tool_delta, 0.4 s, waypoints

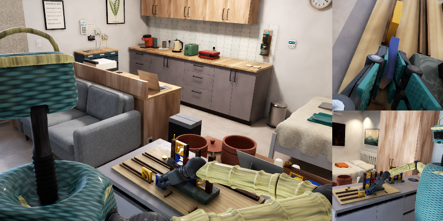R 15 761 1094, -56 64 52, 68 0 73, 11. Base. Camera 821, 1 36 93, 100 -4 0

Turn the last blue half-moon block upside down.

R519500488500484500489 B500500500
